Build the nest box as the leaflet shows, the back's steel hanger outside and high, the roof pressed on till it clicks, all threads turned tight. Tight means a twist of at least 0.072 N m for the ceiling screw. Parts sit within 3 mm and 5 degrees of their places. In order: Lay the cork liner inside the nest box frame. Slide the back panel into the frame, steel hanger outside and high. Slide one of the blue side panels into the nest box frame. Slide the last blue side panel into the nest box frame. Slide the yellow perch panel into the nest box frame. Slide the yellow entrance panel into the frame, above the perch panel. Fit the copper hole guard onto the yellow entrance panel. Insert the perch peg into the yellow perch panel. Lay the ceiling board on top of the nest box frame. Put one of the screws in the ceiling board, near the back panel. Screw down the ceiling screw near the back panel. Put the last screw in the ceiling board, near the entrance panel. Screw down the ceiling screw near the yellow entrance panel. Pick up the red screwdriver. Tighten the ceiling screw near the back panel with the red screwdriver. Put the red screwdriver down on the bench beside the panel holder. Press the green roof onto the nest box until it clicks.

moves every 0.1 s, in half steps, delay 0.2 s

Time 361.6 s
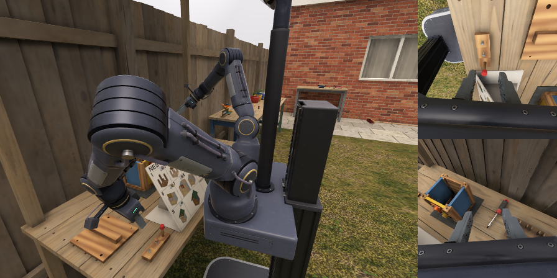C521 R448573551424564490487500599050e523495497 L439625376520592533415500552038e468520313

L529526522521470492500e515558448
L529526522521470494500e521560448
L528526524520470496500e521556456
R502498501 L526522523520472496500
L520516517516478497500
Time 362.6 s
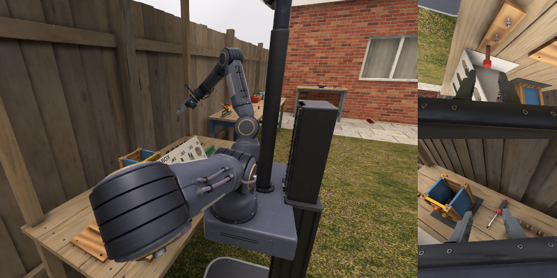C521 R448573551424564490487500599050e523495497 L451637387505574566400500508038e475542295

hold
hold
R501498498
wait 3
L502514507502498501500
L504530514
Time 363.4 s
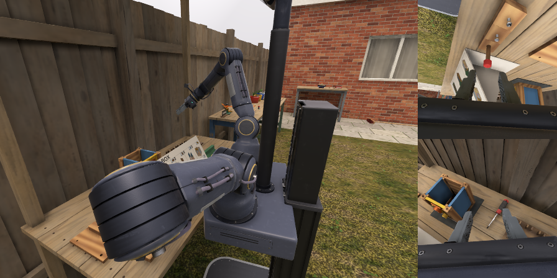C521 R448573551424564490487500599050e523495497 L451637387506575566400500508038e475542295

L503536516
L503534518
L503526516
L504520514
L504516514
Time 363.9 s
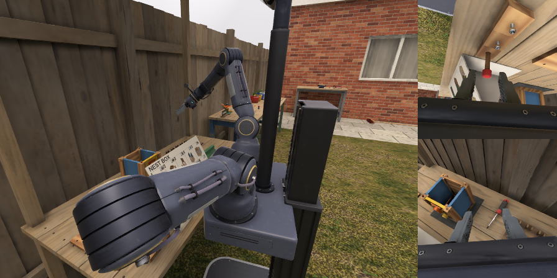C521 R448573551424564490487500599050e523495497 L451645391505574567400500507038e468548297

L502514513
hold
L502500501
hold
L503500499499500502462
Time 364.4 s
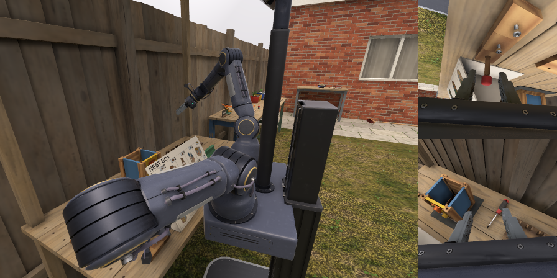C521 R448573551424564490487500599050e523495497 L451649393505574567400500507038e463551300

L502500501
L502498501500500500500
hold
hold
hold
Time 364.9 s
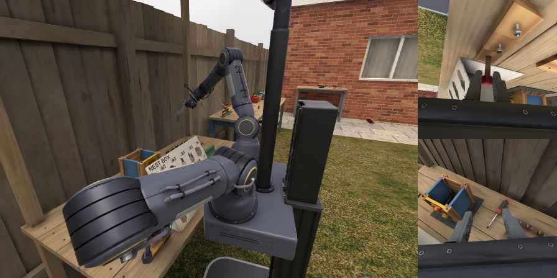C521 R448573551424564490487500599050e523495497 L451649394505574567400500507017e462550300

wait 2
L502476501
L500454500499502502500
L490450505499508508500
L477456512501516515500
L467472517499524521500
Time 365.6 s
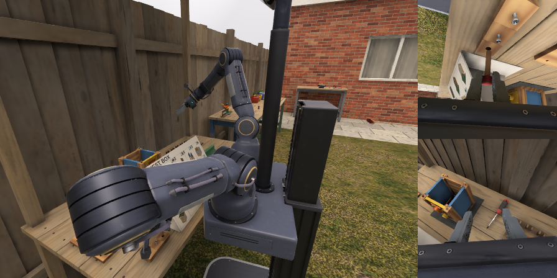C521 R448573551424564490487500599050e523495497 L451642394504575566400498508016e464546300

L462486519498528525500
L462492521500528527500
L462492519500526527500
L462492519498526527500
L462494519498526525500
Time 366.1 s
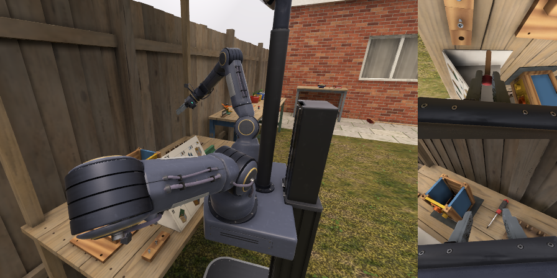C521 R448573551424564490487500599050e523495497 L441637398504576565408477532016e462543303

L462494521500526525500
L462492521500528527500
L462492521498528527500
L462494521498526527500
L462494521498526527500
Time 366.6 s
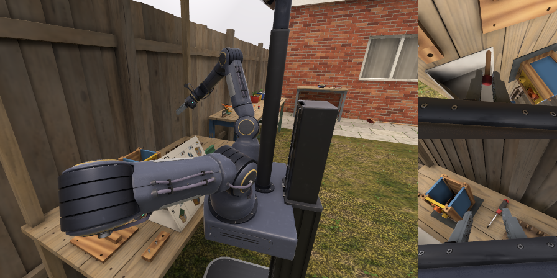C521 R448573551424564490487500599050e523495497 L430635404501578563427457554016e456546307

L463494522498528525500
L462494521498528525500
L462494521498526527500
L463494522500526527500
L463494524500528527500
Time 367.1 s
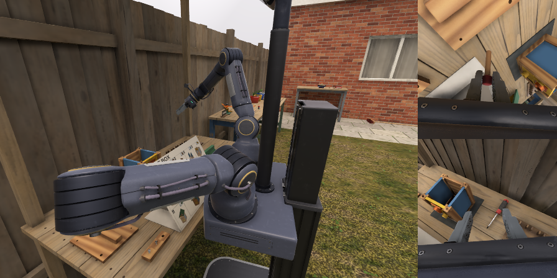C521 R448573551424564490487500599050e523495497 L419634410499579561456445571016e450551311

L463494524498528527500
L462494526498526527500
L463496524500526525500
L465498524498526525500
L465498524498526527500
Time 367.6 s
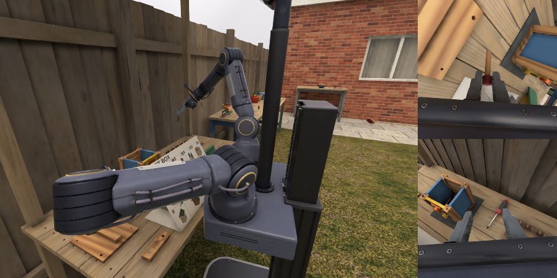C521 R448573551424564490487500599050e523495497 L408633417495579561492439579016e445555316

L464496526498528527500
L464498526500528527500
L466498527500526525500
L465498529498528527500
L465500529498528527500
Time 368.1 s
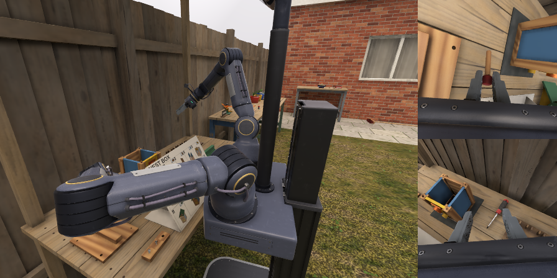C521 R448573551424564490487500599050e523495497 L397633424491579561527443577016e440562322

L467504529498526527500
L469504530500526527500
L471506531500528527500
L471510531498528525500
L477512532498528525500
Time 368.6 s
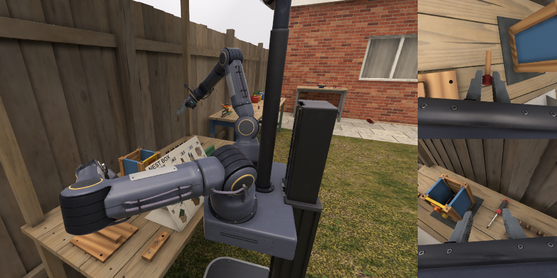C521 R448573551424564490487500599050e523495497 L388634432488577562560455567016e435569330

L481516534500526527500
L488522532500526527500
L495526528498528527500
L506528525498528527500
L512530521498526525500
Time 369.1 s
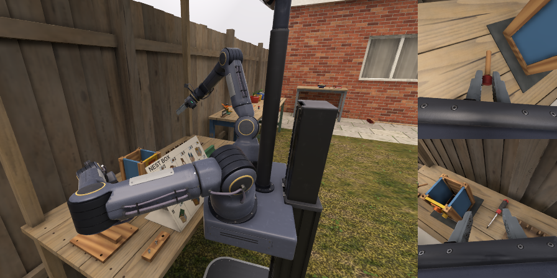C521 R448573551424564490487500599050e523495497 L382639441486575565584474548016e432578338

L520530515498526525500
L522528509499524523500
L522522505500520519500
L514514502500514513500
hold
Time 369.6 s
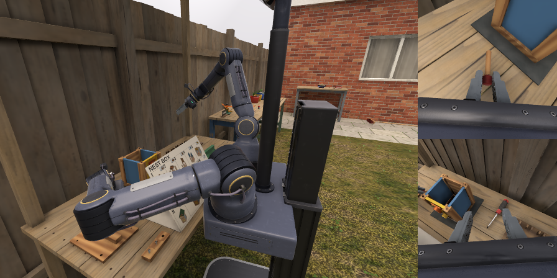C521 R448573551424564490487500599050e523495497 L386648446485573567597496526016e432585341

L504500499
L503498499500500500500
hold
L501502498
L501514498
L501528498
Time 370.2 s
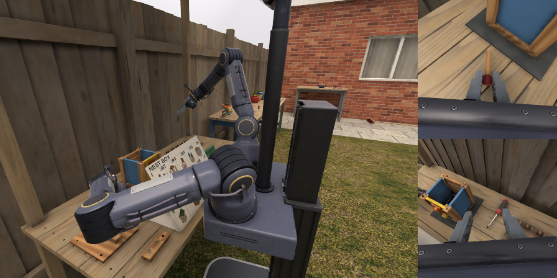C521 R448573551424564490487500599050e523495497 L387649447486573567598500521016e433586341

L501534498
L501534498
L501526498
L503518499
L501514496
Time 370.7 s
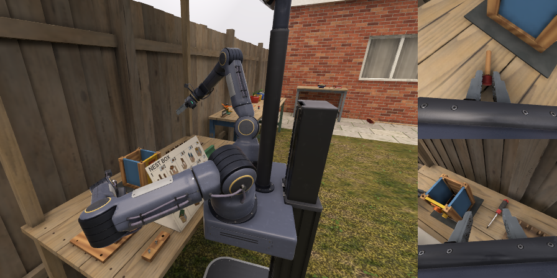C521 R448573551424564490487500599050e523495497 L387656446486573567598500521016e433591342

L501510498499500502513
L503506499
L502500501500500500500
hold
hold
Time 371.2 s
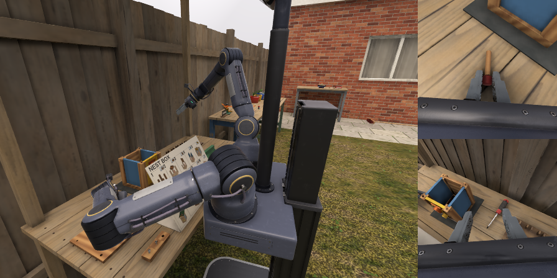C521 R448573551424564490487500599050e523495497 L387660446485573567598501521016e434594343

L503498499
hold
hold
hold
L501498498492500499500
L501498498482500496500
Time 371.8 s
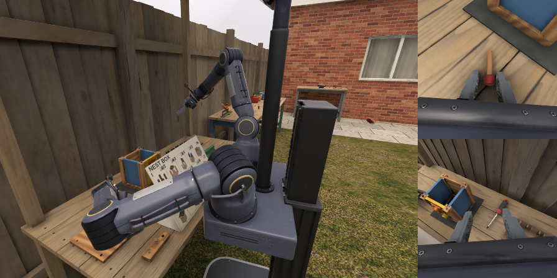C521 R448573551424564490487500599050e523495497 L387660446485573567598500521029e434594343

L503500499473500493500
L503500499466500493500
L501500496465500493500
L502500494465500493500
L501498496462500494500
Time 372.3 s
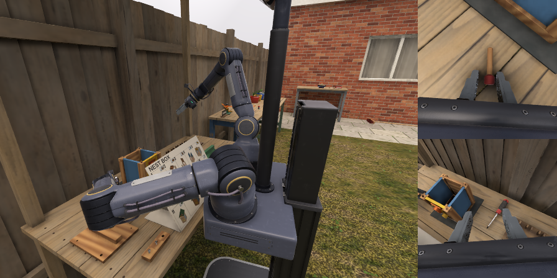C521 R448573551424564490487500599050e523495497 L387661446489585552598500521029e430585351

L503500497462500494500
L504502495463500492500
L502502494465500493500
L502502494466500493500
L502502494468500494500
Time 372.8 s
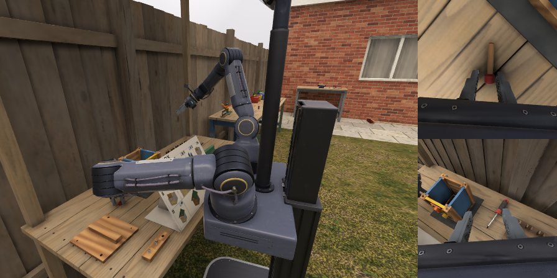C521 R448573551424564490487500599050e523495497 L387661445496598520598500521029e427577370

L503502497474500496500
L503500497480500496500
hold
hold
hold
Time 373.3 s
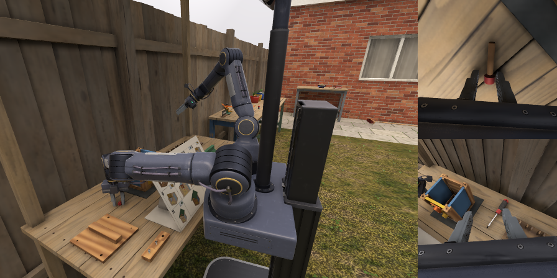C521 R448573551424564490487500599050e524495497 L387662445502600493598500521029e430577388

L501498498499500502471
hold
hold
hold
hold
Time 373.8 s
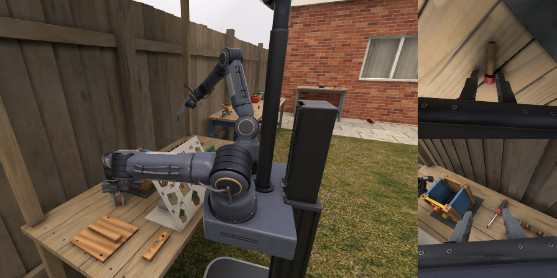C521 R448573551424564490487500599050e524495497 L387662445501600492598501521029e430577389

hold
hold
hold
L501478498
L501456498
L503434499502494501500
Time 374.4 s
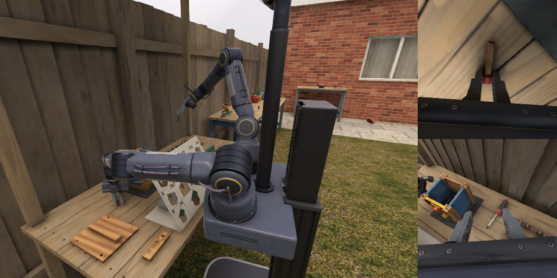C521 R448573551424564490487500599050e524495497 L387662444501600492598501521016e430577389

L504420499503488499500
L508410502503480499500
L513402511502472501500
L521402519502468501500
L527408526502468501500
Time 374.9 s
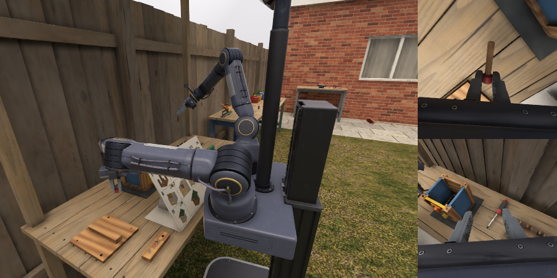C521 R448573551424564490487500599050e524495497 L388641445502600494595500532016e429566385

L535412535502468501500
L543422541502470501500
L551430550502470501500
L557438557502468501500
L560450560502468501500
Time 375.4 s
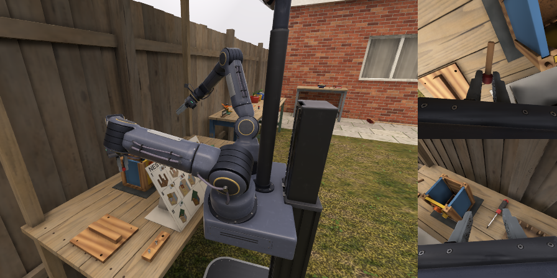C521 R448573551424564490487500599050e523495497 L397617455502600496581500559016e431552387

L563462565503468503500
L564474567503468503500
L567484566502470501500
L566500563502470501500
L559512559501472503500
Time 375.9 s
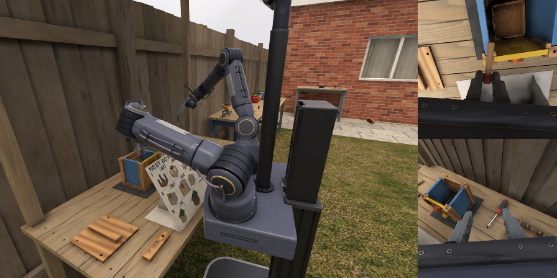C521 R448573551424564490487500599050e523495497 L414607474501600499559500581016e437545398

L543520543501478503500
L527524526502484501500
L512514508502492501500
L506504502
hold
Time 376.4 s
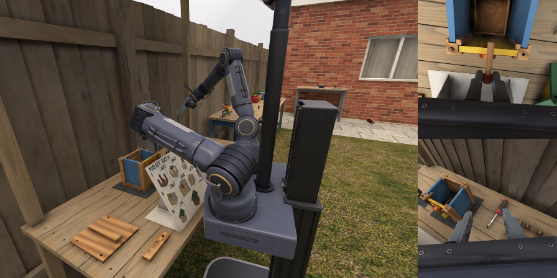C521 R448573552424564490487500599050e524495497 L426611486500600500541500591016e443546410

hold
L521504486e490502486
L544512474
L558522464
L560534465
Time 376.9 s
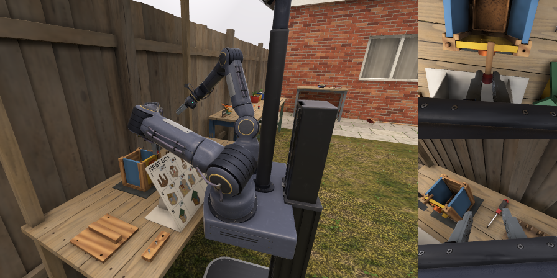C521 R448573552424564490487500599050e523495497 L429612485500600500541500591016e442547409

L542554476
L516566490
L503572497
L499572497
L499574497
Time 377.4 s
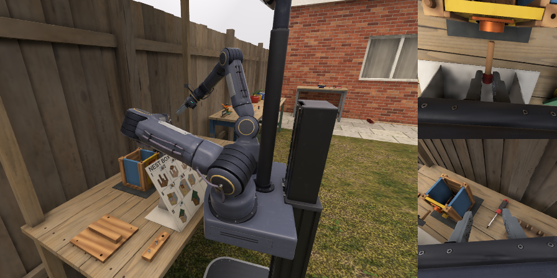C521 R448573551424564490487500599050e523495497 L439626479500600500541500591016e438548403

L499572497
L498566499
L500556500
L501542498
L501526498
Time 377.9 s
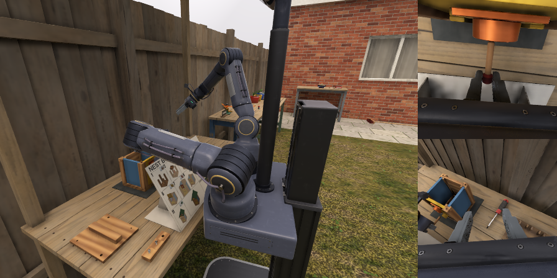C521 R448573551424564490487500599050e523495497 L438646479500600500541500591016e437559406

L501512498
hold
hold
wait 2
L497496501501500498500
L495496503499500496500
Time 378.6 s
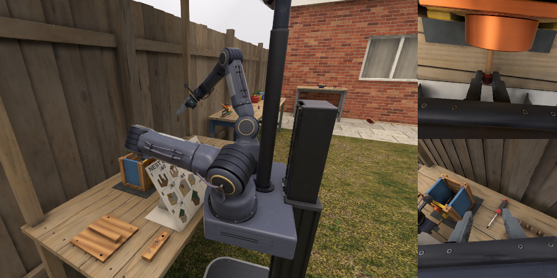C521 R448573551424564490487500599050e523495497 L438651479500600500541500591016e438563407

L493498502
L492498504
L492498504
L493498502
L494498500
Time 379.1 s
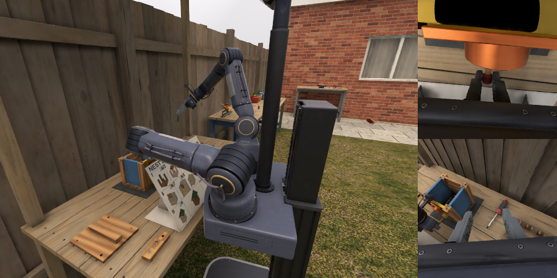C521 R448573551424564490487500599050e523495497 L437651481502600499541500591016e438564408

hold
hold
hold
L497498501
L493498502
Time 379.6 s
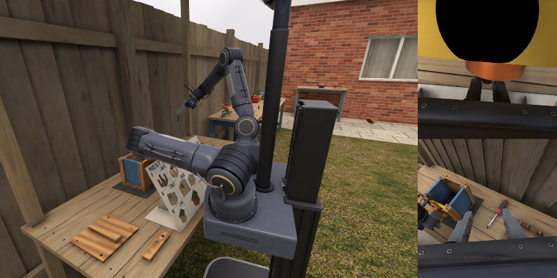C521 R448573551424564490487500599050e523495497 L435651481502600499541500591016e438565408

L491498503
L491498503
L491498503
L491498503500500500522
hold
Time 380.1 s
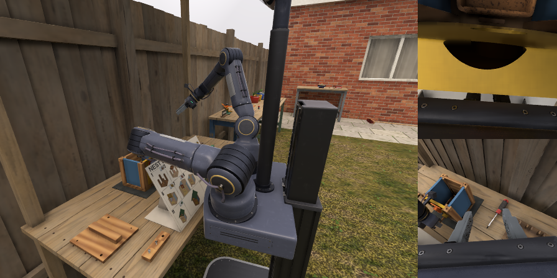C521 R448573551424564490487500599050e523495497 L433651482502600499541500591016e439565409

L498498499
hold
hold
hold
hold
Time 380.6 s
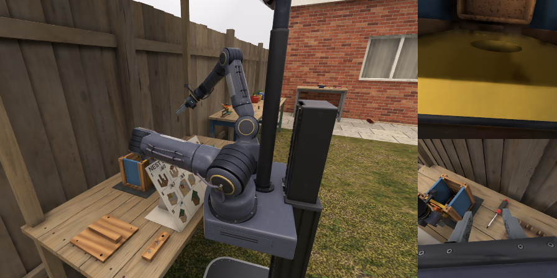C521 R448573551424564490487500599050e523495497 L432651483502600499541500591038e439566410

hold
L506474496
L508444494
L508418494501500503500
L508404494503500505500
L502394492504500508500
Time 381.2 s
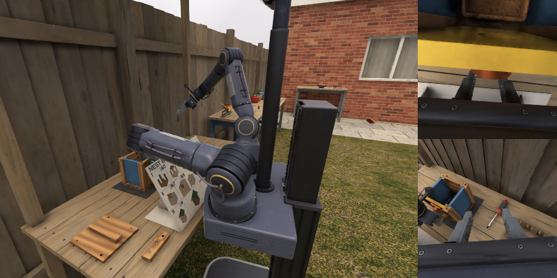C521 R448573551424564490487500599050e523495497 L433643482502600499541500591038e439562408

L497392491505502510500e502438475
L492392485506502513500e502440469
L490392480506500515503
L488394473506500515500
L487394468506500513512
